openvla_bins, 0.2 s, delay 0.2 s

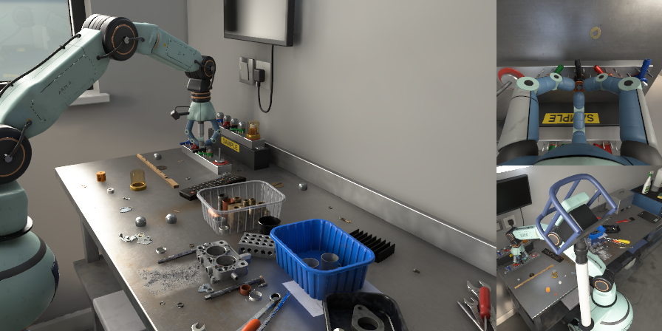R -146 -62 1484, 0 94 34, -2 -34 94, 15, tips 0 -16 132, 13 7 132, -13 7 132. Base. Camera 488, 1 -94 -34

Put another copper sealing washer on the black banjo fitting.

128 128 128 128 128 128 28 128 125 129 131 130 130 125 130 130 128 128 128
